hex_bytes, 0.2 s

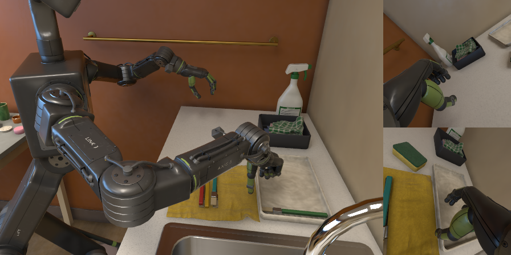R 191 509 651, 2 100 3, 62 -4 78, 67, tips 15 6 124, 24 88 125, 6 88 125, -10 40 66, -21 39 60. L 58 416 1111, 35 94 1, -94 35 1, 41, tips 15 -19 124, 21 -75 125, 4 -75 125, -13 -76 122, -28 -77 109. Base. Camera 1483, 0 46 89, 100 0 0

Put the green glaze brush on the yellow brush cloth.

72E84F8067F88216A04C380080080080080080080080080080080080080080080080080080080080080092F800800800800800800800800800800800800800800800800800800
